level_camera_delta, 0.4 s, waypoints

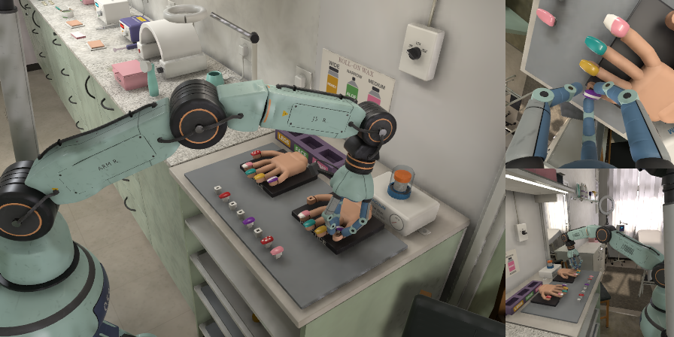R 191 660 709, -18 97 -15, 81 23 54, 20, tips 0 -21 147, 15 7 148, -15 6 148. Base. Camera 1619, 0 58 82, 100 1 0

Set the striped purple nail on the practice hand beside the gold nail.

R500502500500500500497t500500500i498499499m502499500 B500500500
